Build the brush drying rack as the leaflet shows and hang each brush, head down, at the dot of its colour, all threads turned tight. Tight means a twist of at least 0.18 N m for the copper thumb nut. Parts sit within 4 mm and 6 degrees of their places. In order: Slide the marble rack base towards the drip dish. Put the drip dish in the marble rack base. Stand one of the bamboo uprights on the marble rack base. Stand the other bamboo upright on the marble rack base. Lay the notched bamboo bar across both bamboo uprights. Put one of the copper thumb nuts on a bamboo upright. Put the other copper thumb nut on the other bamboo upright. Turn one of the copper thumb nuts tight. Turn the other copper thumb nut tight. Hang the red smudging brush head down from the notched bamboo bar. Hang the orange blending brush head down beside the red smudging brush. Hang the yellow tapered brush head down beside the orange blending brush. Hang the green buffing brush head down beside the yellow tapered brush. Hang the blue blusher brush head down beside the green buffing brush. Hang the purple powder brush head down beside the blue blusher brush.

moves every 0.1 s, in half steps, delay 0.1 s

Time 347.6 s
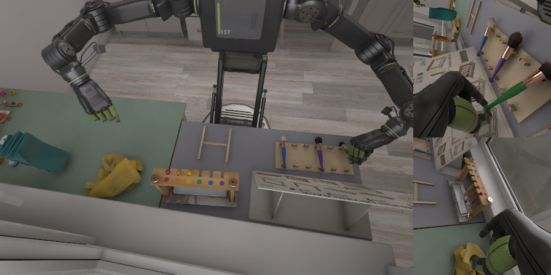C560 R409645356500600499564499423022t515521624i515572625m507544574r490540566l479539560e390616445 L621695327491580441599501486004t515468624i516443626m507455563r490458556l478458551e642653425

L505472534462500506500
L505474534462500506500
L505476536464500505500
L505476532464500505500
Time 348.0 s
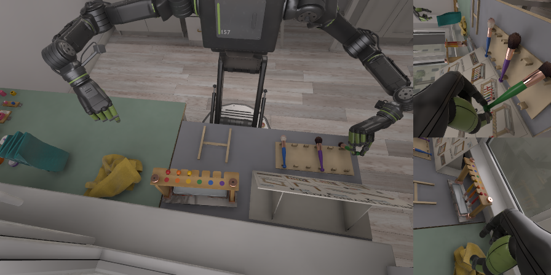C560 R409645357500600499564499423022t515521624i515572625m507544574r490540566l479539560e390616445 L622689334489560421599501486004t515468624i516443626m507455563r490458555l478458551e636661440

L504470524464500505500
L500462516464500505500
L499456506464500505500
L486458498469500507500e471524508
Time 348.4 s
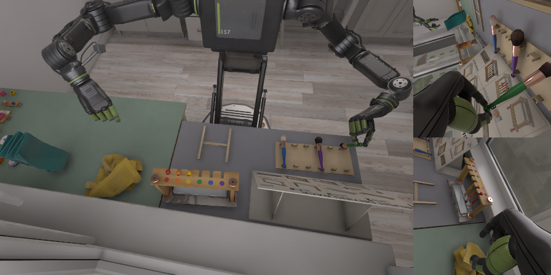C560 R409645357500600499564499423022t515521624i515572625m507544574r490540566l479539560e390616445 L622682338487540409599501486004t515468624i516443626m507455563r490458555l478458551e630667447

L465466495475502506500e472522504
L441476495480504503500e472522504
L419484496488506502500
L406490496494508503500
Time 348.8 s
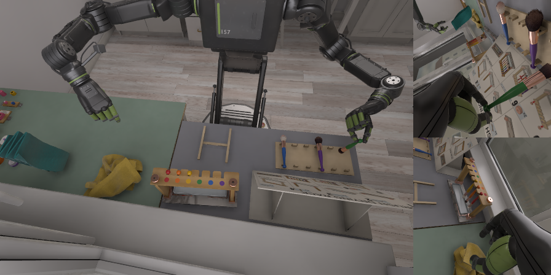C560 R409645357500600499564499423022t515521624i515572625m507544574r490540566l479539560e390616445 L615674337485520403599501485004t515468624i516443626m507455563r490458555l478458551e623672448

L400492495496508503500
L398494497496508501500
L400494497494508501500e477514497
L400494497494508503500
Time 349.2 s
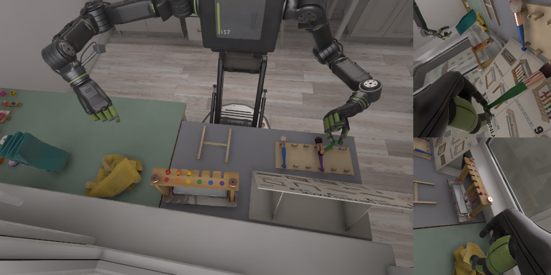C560 R409645357500600499564499423022t515521624i515572625m507544574r490540566l479539560e390616445 L593673336480517403598501480004t515468624i516443626m507455563r490458555l478458551e617676448

L398494497496508503500
L400492497496508503500
L402492497496508503500
L402494497496506503500
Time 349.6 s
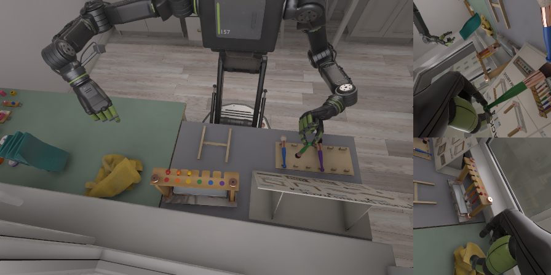C560 R409645357500600499564499423022t515521624i515572625m507544574r490540566l479539560e390616445 L568671334474512404596502474004t515468624i516443626m507455563r490458555l478458551e610681444

L400494497496506501500
L400492497494508501500
L402492497494508503500
L402494497496508503500
